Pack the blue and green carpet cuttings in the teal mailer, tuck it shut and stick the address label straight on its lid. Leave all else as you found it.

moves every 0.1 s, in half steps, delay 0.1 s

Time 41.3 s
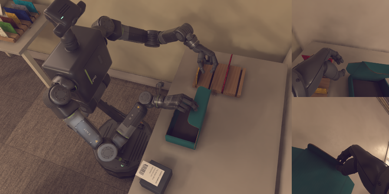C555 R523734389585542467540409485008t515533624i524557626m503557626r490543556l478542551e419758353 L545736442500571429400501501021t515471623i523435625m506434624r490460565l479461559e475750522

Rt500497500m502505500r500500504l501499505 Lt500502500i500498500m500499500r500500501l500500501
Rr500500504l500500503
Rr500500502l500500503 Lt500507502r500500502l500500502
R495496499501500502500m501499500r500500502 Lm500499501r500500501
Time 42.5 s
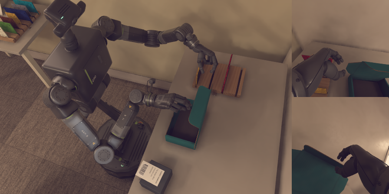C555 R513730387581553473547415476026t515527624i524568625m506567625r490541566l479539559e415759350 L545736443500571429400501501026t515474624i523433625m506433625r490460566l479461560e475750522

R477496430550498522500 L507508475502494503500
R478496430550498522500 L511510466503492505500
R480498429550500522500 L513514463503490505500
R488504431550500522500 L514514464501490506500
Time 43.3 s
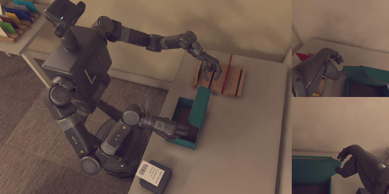C555 R508733362561577519566464434026t515527624i524568625m506567625r490541566l479539559e407753338 L549740433502572431400495493026t515474624i523433625m506433625r490460566l479461560e478750513

R537532440548498519500 L498498501
R532528447542500517500
R524520461530500513500
R512510477517500509500
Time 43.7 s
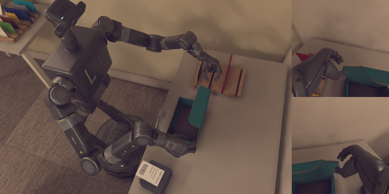C555 R515739350550574545570497428026t515527624i524568625m506567625r490541566l479539559e410751337 L549741433502572431400495492026t515474624i523433625m506433625r490460566l479461560e478750512

R504504491506500503500
hold
hold
hold
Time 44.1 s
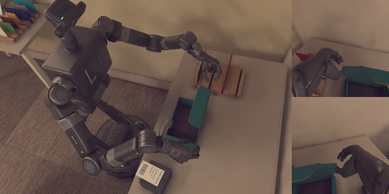C555 R517741348547572551570505429026t515527624i524568625m506567625r490541566l479539559e411749337 L549741433502572431400495493026t515474624i523433625m506433625r490460566l479461560e478750512

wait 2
R499498503 L499498503
hold
R499498503
hold
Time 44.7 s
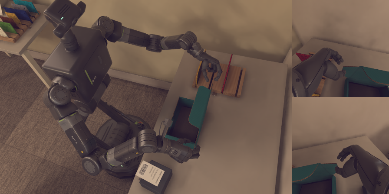C555 R517741348547572551570505429026t515527624i524568625m506567625r490541566l479539559e411750337 L549741433502572431400495493026t515474624i523433625m506433625r490460566l479461560e478750512

hold
R501504506t500504500i500496500m500496500 L498504497t500495500i500504500m500505500
R506510510 L499512489
R513520518499500498500i500496500m500496500 L498520480t500495500i500504500m500506500
R516524521t500503500i500495500m500496500 L500524475t500495500i500504500m500506500
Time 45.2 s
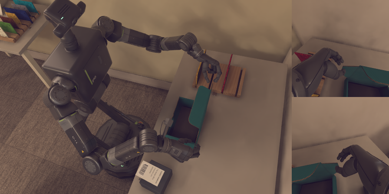C555 R518742349547572551570505429019t515530624i524564625m506564625r490541566l479539559e412750338 L549742432502572431400495492018t515470624i523436625m506437626r490460566l479461560e478751512

R516526523501498497500t500503500m500496500 L500526475499502498500t500496500i500504500m500506500
R513520518i500495500m500496500 L500522479t500496500i500504500m500506500
R507512512t500503500i500495500m500496500 L498514488t500495500i500505500m500506500
R504504507t499503500i500495500m500496500 Lt500495500i500505500m500506500
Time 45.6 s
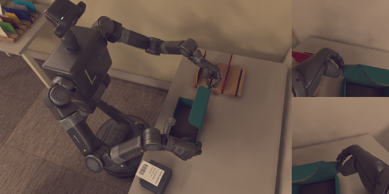C555 R521747353547572551570504429012t516533624i524559625m506559625r490541566l479539559e412753341 L550747427502572431400496493008t515465625i523440625m506444626r490460566l479461560e477753509

R499500503t499503500i500495500m500496500 Lt500501500i500505500m500501499
Rt500503500i500495500m500496500 Li500505500
R494498501499504498500t500504500i500495500m500495500 L495500499499496498500i500505500
R490498503498508497500t501500500i500498500m500499500 L491500500501492497500t500493498i500501499m500504499
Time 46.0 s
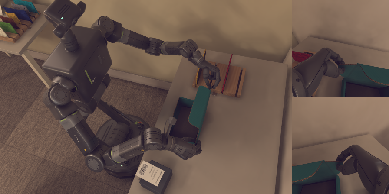C555 R522748353547572551570504429004t515535624i524553626m506556625r490541566l479539559e413753341 L549748427502572430400496493005t515466625i524446626m507445625r490460566l479461560e477753509

R481500511497520495500t501508497i499497498m499497498r500500499 L479500503499480494500t501485496i499503498m499508498r500499498l500500498
R471502519496532493500t501515494i498494497m499493496r500500497l500500497 L467500507498468492500t502478492i498506496m499511495r500500497
R465504524498538492500t502520492i498492496m499490494l501500497 L457502506497462490500t502479492i498507497m499513494l501500497
R466504526497540490500t502517493r500500497 L456504504497460490500m499514492r500500497
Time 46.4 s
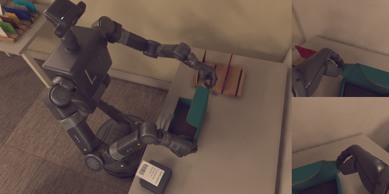C555 R518748355558571541558500419000t515538623i523550624m506556625r490541564l478540558e410757344 L546748427516571431402500478000t514461624i523449624m507445626r490460564l479461558e473757508

R471506530498538492500t502517494m499489494r500500497l501501498 L458504499496462493500t503481493r500500497l501499497
R474506535498534492500t503516494m499488494l500500498 L458504491494466494500r500500497
R479504540499530494500r500500497l500500498e504524544 L459504484495470496500m497514492r500500497l500500498
R483504542500526496500i497491496r500501497l500500498e510518542 L459504480497474495500t503483493i499507497r500500497l500500498
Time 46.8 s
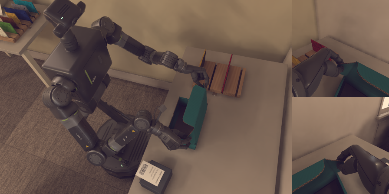C555 R513749359570567524536495407000t515540623i524551625m506555625r490540561l479540555e408764352 L539749428536567436411504454000t515460624i522448624m508446625r490460561l479460555e466764503

R488506544501524497500e516514544 L462504473498476497500
R492506543501520497500t501516494m500493497r500501497l500501498 L465504471498478497500m496511495r500499497l500499498e489508460
R497506543498518497500 L469504469498482497500e501500469
R500506541496514498500t499516493i497487494m500496498r500501498l500501498e518502527 L474504471500486496500e509492479
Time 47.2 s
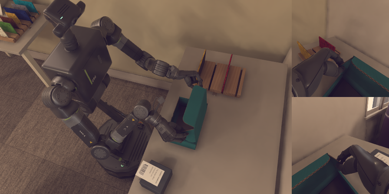C555 R510749366575565511520494402000t517539623i523553625m506551623r490541558l478541553e410767360 L532750424549565442421506439000t517461624i523447625m507449624r490460558l479460553e462767495

R499510539495510496500i498489495e511502519 L475508473501490495500t500481492m499507496r500499499l500499499e503496485
R496514534494506494500e499506514 L475512477500492491500
R488520532492502491500e479516512 L471518485499498487500t498481492m500506497r499499499l500499499
R480526530488500486500t495516493i497486495m499497498r500501499l500501500e464520505 L466526492499502482500t496482493r499499499
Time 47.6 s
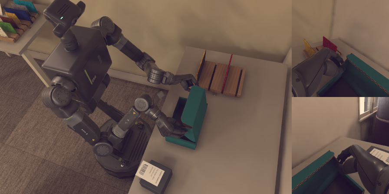C555 R509751370579562501509490401000t519539623i524557626m506551623r490542556l478541551e412768365 L529751422558562447428510432000t519461624i524444626m505450624r490459557l478459552e462767493

R478532526487498485500 L467532498500502479500
R477536525486496483500t494515494m500497499 L468536500499502478500e457526529
R480540521486496483500 L470538501501502477500t494484493r500499500e453524531
R479542516484498484500 L474540503501502477500e460520534
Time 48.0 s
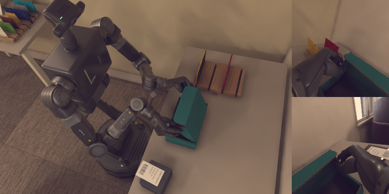C555 R504755373586551494505479402000t519540623i525558626m506551623r490543556l478542551e403772365 L523755423569551448432521430000t519460624i524442626m505450624r490458556l478458551e456771497

R479544512483498482500t493515493i496484494m500499499 L478544506501502477500
R482546508486500483500 L482544508499500478500
R487542505488500486500 L486540508498500480500t494483493m500504498
R493532504491498492500 L491530505499500487500
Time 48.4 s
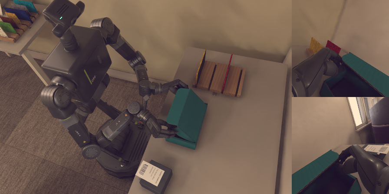C555 R499761374592537487499469405000t517539623i523557626m506551623r490543556l478542551e393775364 L519762426577537449438531428000t518461624i524444626m505451624r490457556l478458551e448775504

R498520504494498497500 L497518502501502493500
R502512503 Lt494483492i497514494
hold
hold
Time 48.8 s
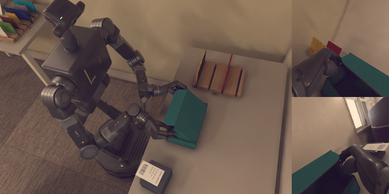C555 R498764374593533485497466406000t516540623i523557626m506551623r490543556l478542551e390776364 L518764427579532449440534428000t517461624i524444625m505451624r490457556l478458551e446776507

R506506503t495514494i498485494m500499500 Li498512495m500503498
Rt497507497i499492497
Rt500501500i499500500m500500499
Rt500499500i499501500m500501500 Lt493483493
Rt500499500i499502500m500502500
Rt499498499i500501499m500503500
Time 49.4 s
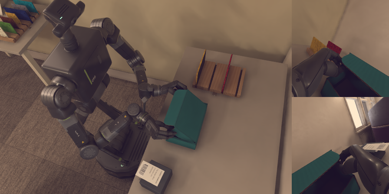C555 R498764374593533486498466406002t517539623i523559626m507552623r490543556l478542551e390776364 L518764427579533449440534428000t517461624i524445625m506451624r490457556l478458551e446776507

Rt499497500i500502500m500503500
Rt499490500i500508499m500511501r500499504l501498502 Lm500502499
Rt499485501i500514499m500516502l500499502
Rt499482501i500519498m500519502r500498507l500499504
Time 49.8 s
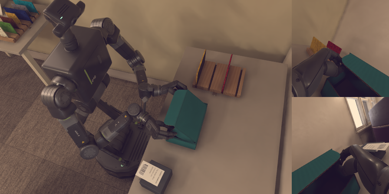C555 R498765374593534486498466406010t516535623i523563626m507556623r490543556l478542551e390776364 L518764427579533449439534428000t517461624i524445625m506451624r490457556l478458551e446776507

Rt499488501i500512499l500499503 Lt492482492i497514494
Ri500503500m500507500r500500504l501498504
Rm500503500r500500502l501498503 Li497513495
Rt500499500r500500502l501499504
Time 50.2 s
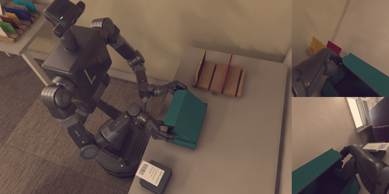C555 R499765375593534486499466406044t515518624i523579625m507575625r490541563l478540556e390776364 L518764427579533448439533428000t517461624i524445625m506451624r490457556l478458551e446776507

Rl500500502
Rr500500502 Lm500501500
Rr500499501l500500501
R497498499
hold
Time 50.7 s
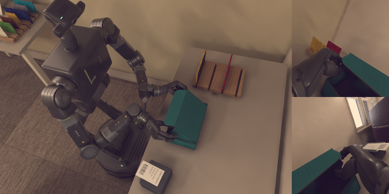C555 R498765374593534486499466406044t515518624i523577625m507576625r490540566l478539559e390776364 L518764427579532448439533428000t516461624i524445625m506451624r490457556l478458551e446776507

R491496500
R480492502
R466486505498498501500e477498488
R454480508497496502500e470496480
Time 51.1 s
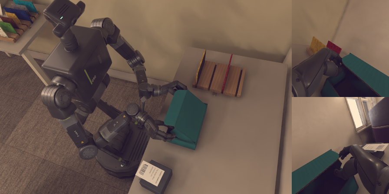C555 R496764375593534486499466406044t515518624i523577625m507576625r490540566l478539560e389776364 L518764427579532448439533428000t516461624i524445625m506451624r490457556l478458551e446776507

R451474507489492509500
R457470506480486514500
R471466505471480521500
R478466506464474525500
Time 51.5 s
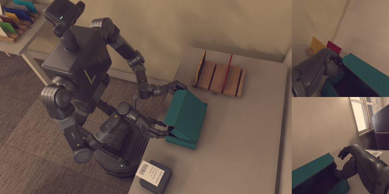C555 R487759376591539489508457410044t515518624i523577625m507576625r490540566l478539560e383775359 L518764427579532448439533428000t516461624i524445625m506451624r490457556l478458551e446776507

R482466505461472529500e497464435 Li497514494
R482466505461472529500e501458433
R485464506461472529500e507456436
R484464509460470530500
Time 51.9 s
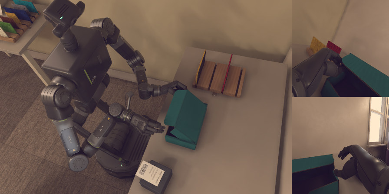C555 R482753378584554493533440428044t515518624i523577625m507576625r490540566l478539560e381768347 L518764426579533448439533428000t517461624i524445625m506451624r490457556l478458551e446776507

R495466515465474531500
R509464525471480537500
R532464540479486544500e620484517
R552464555486490552500e661482549
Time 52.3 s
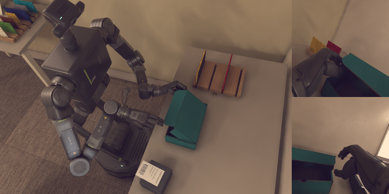C555 R482747381570571492558436449044t515518624i523577625m507576625r490540566l478539560e388761339 L518764426579533448439533428000t517461624i524445625m506451624r490457556l478458551e446776507

R566468568490494556500e679472576
R570472571492494555500e668458589
R569482569497494552500e637452588 L502504499
R568494567503490549500e609450578
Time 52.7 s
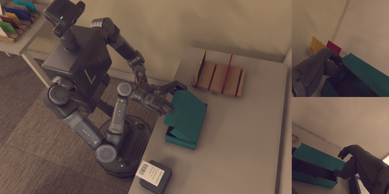C555 R493742394540591489580459456044t515518624i523577625m507576625r490540566l478539560e420756351 L518764426579533448439533428000t517462624i524445625m506451624r490457556l478458551e445775506

R567508565506488543500e583444556
R564520560509488536500e563440533
R553526548509490527500e543448515
R535530533507492517500e524462502
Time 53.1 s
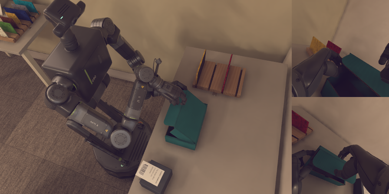C555 R505744407513599495591486462044t515518624i523577625m507576625r490540566l478539560e439745364 L518764426579533448439533428000t517462624i524445625m506451624r490457556l478458551e445776506

R517526518e509478488
R505520504e500490484
R500512500501500497500e498496488
Li496514494
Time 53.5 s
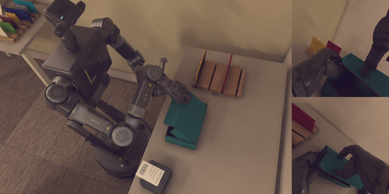C555 R509749411508600497593492464044t515517624i523577625m507577625r490540566l478539560e442739363 L518764426579533448439533428000t516462624i524445625m506451624r490457556l478458551e445776506

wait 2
Rm499499500 Lt496491497i499507498
Rt501500500i501499501 Lt501500500i501500500m500501500
Lt501501500i501499500m500499500
Lt500501500i501498500m500498500
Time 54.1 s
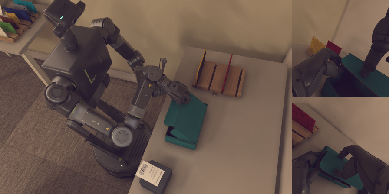C555 R509749411509600497593491464044t515517624i524577625m506577625r490540566l478539560e442739362 L518764426579533448439533428000t516463625i523445625m506451624r490457556l478458551e445776507

Lt499502500i500498500m500497500
Lt499502500i500497500m500496500
Ri499500499 Lt498509500i500491500m500487501r500501502l501502502
Rm501500500 Lt499513500i500484500m500482501r500502506l501502503
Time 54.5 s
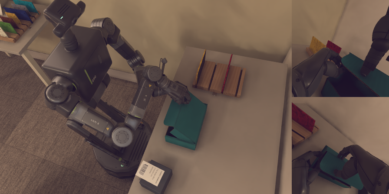C555 R509749411509600497593491464044t515517624i524576626m506576625r490540566l478539560e442739362 L518765426579534448439534429005t517465625i524442625m506448624r490457556l478458551e446775507

Lt499517500i500482500m500479501r500501505l501502506
Rt500501500 Lt499515499i500485500m500482500r500501503l500501505
Li500492500r500500502l500501503
Lt500505500r500500502l500500502
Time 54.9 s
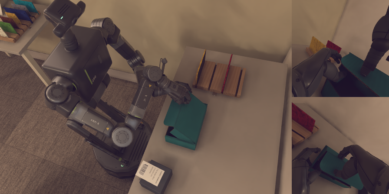C555 R509749411509600497593491464044t515517624i523576625m507576625r490540566l478539560e442739362 L518765426579534448439534429041t515481625i524424625m506426625r490459561l479461556e446775507

Lr500500502l500500502
Lr500500502
Rt499501500 Lr500500502
Lr500500502
L496498500
Rm499500500 L494496501r500501501
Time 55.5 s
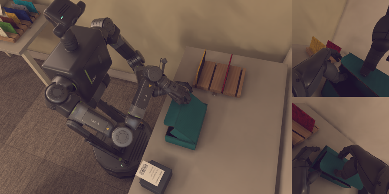C555 R509749411509600497593491464044t515517624i523576625m507576625r490540566l478539560e442739362 L518765426579534448439534429050t515486625i524421625m506421625r490459565l478461559e446775507

L488494507
L477488516
Rt500501500 L469482531
L470476549e491494549
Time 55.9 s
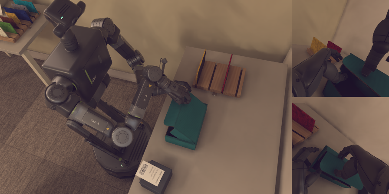C555 R509749411509600497593491464044t515517624i523576625m506576625r490540566l478539560e442739362 L516764428579534448439534429050t515486625i524421625m506421625r490460566l478461559e444776508

L487474562507504501500
Rm501500500 L512476565516512500500
L535480554529522502500
Rt500499500m501499500 L548484532543534503500e559432591
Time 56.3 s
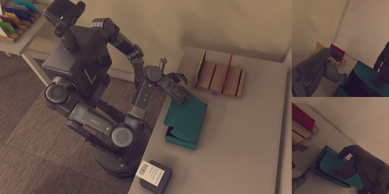C555 R509749411509600497593491464044t515518624i523576625m506577625r490540566l478539560e442739362 L514760439577537447436537433050t515486625i524421625m506421625r490460566l478461559e444773520

Ri501500501 L556488514555542503500e574416585
Rm500499500 L558492504559548503500e578404576
L557494500560548505500e574402561
L556492498560548505500e570400546
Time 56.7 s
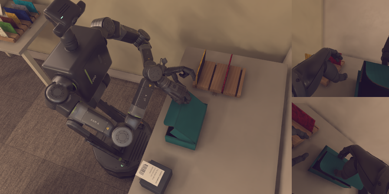C555 R509749411509600497593491464045t515517624i524577626m507576625r490540566l478539560e442739362 L524759443561557445422553467050t515486625i524421625m506421625r490460566l478461559e457758537

Rt500501500i499499499 L554494494559550503500e564400532
L554498490554554502500e558404520
L549508481547558501500e552412507
Rm499500500 L547516469539564501500
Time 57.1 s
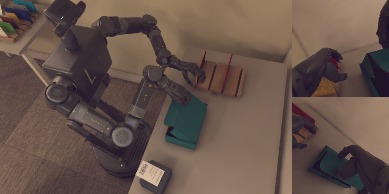C555 R509749411509600497593491464044t515517624i524576625m507576625r490540566l478539560e442739362 L534759443542579455418554517050t515486625i524421625m506421625r490460566l478461559e470738544

L539520467531562498500
L530514472520550498500
L521512476515538498500
L516512475513534499500
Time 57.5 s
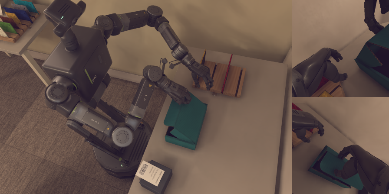C555 R509749411509600497593491464044t515517624i523576625m506576625r490540566l478539560e442739362 L542763438525588460433546559050t515486625i524421625m506421625r490460566l478461559e480723542

Ri501500501 L515512478513532499500
Rm501500500 L511508482510526501500
L510504490507518501500
L512504493508512498500
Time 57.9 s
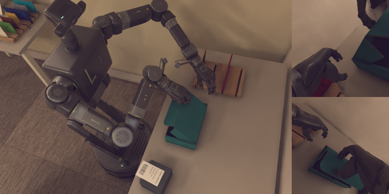C555 R509749411509600497593491464044t515517624i524576626m506576625r490540566l478539560e442739362 L545766434517591463448540575050t515486625i524421625m506421625r490460566l478461559e488708534

L509506492508512498500e505520485
Ri499500499 L506506490507516501500e502536487
L503504489505516501500e503540485
L503502489506516499500e503534485
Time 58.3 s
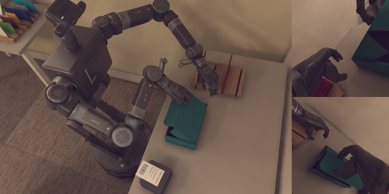C555 R509749411509600497593491464044t515518624i524576626m507577625r490540566l478539560e442739362 L548767432514593466455537581050t515486625i524421625m506421625r490460566l478461559e490707530

L505504488506516499500e506526478
L504506484506518499500e506526474
L504518470509522500500
L499532457511526499500
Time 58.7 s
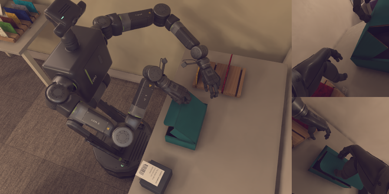C555 R509749411509600497593491464044t515518624i523577625m507577625r490540566l478539560e442739362 L549769430511594468465534587050t515486625i524421625m506421625r490460566l478461559e491713526

L488540447507518501500
L477542451503508501500
Rm499499500 L470534464
L469524478
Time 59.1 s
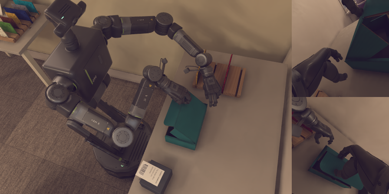C555 R509749411508600497593491464044t515517624i523577625m507577625r490540566l478539560e442739362 L548776421506596472476529593050t515486625i524421625m506421625r490460566l478461559e493719516

L476510491
L482506496
hold
L493500499
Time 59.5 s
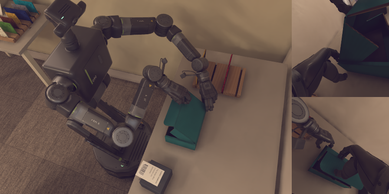C555 R509749411509600497593491464044t515518624i523577625m506577625r490540566l478539560e442739362 L544780419507596471476529593051t515486625i524420625m506421625r490460566l478461559e492721515

Rm501500500
Rt501500500 L495498499
hold
R495502499496500493500e497498490 Li501502501
R492506498492500482500e492494474
R489514497487500468500
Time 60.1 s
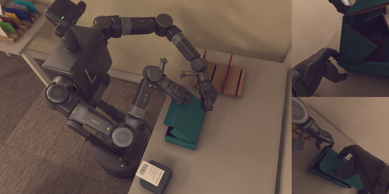C555 R509749411510599496593490464044t515517624i523577625m507576625r490540566l478539560e442739362 L543780419507596471476529592051t515486625i523420625m506421625r490460566l478461559e492721516

R489520497485500458500e475514468
R492526498485500458500
R494530497486500464500t499500500m499500500 Li501502499
R500532496492500477500e473532497
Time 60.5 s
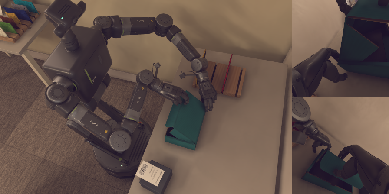C555 R509752410534593487587464467044t516518624i523577625m507577625r490540566l478539560e438740356 L543780419507596471476529592051t515486625i524420626m506421625r490460566l478461559e492721516

R504530495e480526502
R509530495500500500500 Li500502500
R508530493500500504500t499499500
R506530494t499499500
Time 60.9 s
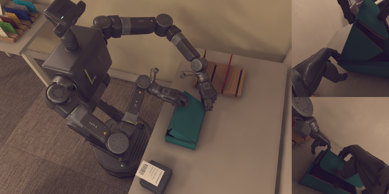C555 R510758410543589484583454468044t516518624i523577625m506577625r490540566l478539560e434745356 L543780419507596472476529592051t515486625i524420625m506421625r490460566l478461559e492721515

R502530496500500500500
R498530497
R495528499500500496500t500502500m501499500
R492524498t500507499i500498500m500497499r500501499l500501499
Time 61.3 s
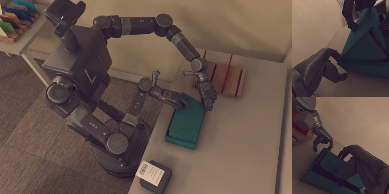C555 R510763410542589484584455468047t515515624i523577625m506577625r490540566l478539560e433747356 L543780419507596471476529592051t515486625i524420625m506421625r490460566l478461559e492721515

R490522499500500500500t501510499r500500498l501501498
R493520499501500506500r500500497l501500497
R495516499503500510500t501508499i500497500m500495499r500500497l501500497
R496510498503502510500 Li501503500
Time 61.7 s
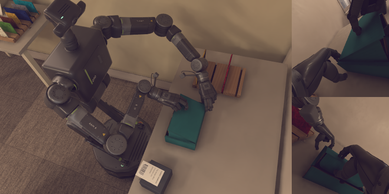C555 R509767410543589484583454469045t515517624i523577625m506578625r490540564l479539558e431749356 L543780419507596471476529593051t515486625i524420625m506421625r490460566l478461559e492721515

Rm500496500r500501498l500501498
Rr500501498
Rl500501498
Rr499501498
R496504498t500505500i500499500m500497500
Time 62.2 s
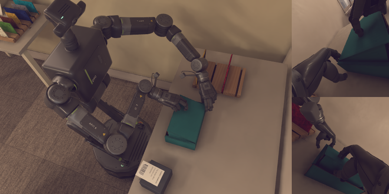C555 R509768410540590485584457468045t515516624i524576625m506577625r491541560l479540554e431749356 L543780419507596471476529592050t515486625i524421626m506421625r490460566l478461559e492721515

R495504499502500503500t500501500m500499500r500500501l500500501
R493504499502500508500t500499500i500501500m500501500
R488502500503500510500t500499500i500501500m500501500 Li500502499
R485500502504500511500t500499500i500501500m500501500
